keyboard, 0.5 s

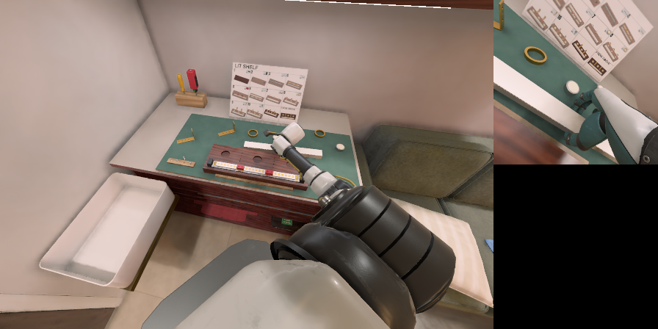R 185 674 626, 1 100 0, 16 0 99, 42, tips 15 18 125, 24 75 125, 6 75 125, -10 41 66, -21 40 59. Base. Head -38 52. Camera 711, 0 79 61, 100 0 0

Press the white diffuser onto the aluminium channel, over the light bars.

> f1 x22 thumb 1 17 -4 index -1 -8 -2 middle 0 -8 -2 ring 0 0 -2 little 0 0 -3
